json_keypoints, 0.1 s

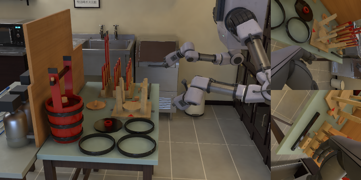R 351 -442 215, 37 -86 -35, 68 50 -53, 40, tips 15 19 124, 23 75 126, 5 74 125, -11 40 66, -27 38 59. L 278 163 214, -30 -95 -8, -72 16 67, 96, tips 15 12 123, 26 -105 124, 5 -106 125, -16 -106 122, -40 -102 103. Base. Camera 415 1592 795, 8 -93 -37, -100 -8 0
{"right": {"points": [307.0, -338.3, 256.2, 330.5, -457.1, 230.5, 371.6, -426.9, 198.9], "thumb": [15.3, 19.4, 124.3], "index": [23.0, 74.5, 125.7], "middle": [5.0, 74.3, 125.0], "ring": [-11.3, 39.9, 66.3], "little": [-27.0, 37.6, 59.5]}, "left": {"points": [313.1, 276.9, 223.7, 235.7, 172.3, 252.5, 319.5, 153.1, 174.6], "thumb": [15.1, 12.0, 123.1], "index": [25.9, -105.5, 124.4], "middle": [5.0, -106.2, 125.3], "ring": [-16.1, -106.3, 121.7], "little": [-39.7, -102.1, 103.2]}, "base": [0.0, 0.0, 0.000]}

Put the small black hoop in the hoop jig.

{"right": {"points": [307.5, -321.3, 240.6, 320.4, -431.5, 185.9, 362.1, -396.9, 159.3], "thumb": [15.3, 19.3, 124.3], "index": [23.2, 74.5, 125.8], "middle": [5.0, 74.6, 125.2], "ring": [-11.3, 40.4, 66.3], "little": [-27.1, 37.6, 59.8]}, "left": {"points": [313.3, 276.9, 223.9, 235.8, 172.3, 252.7, 319.7, 153.1, 174.9], "thumb": [15.0, 12.0, 123.1], "index": [25.9, -105.4, 124.4]}}
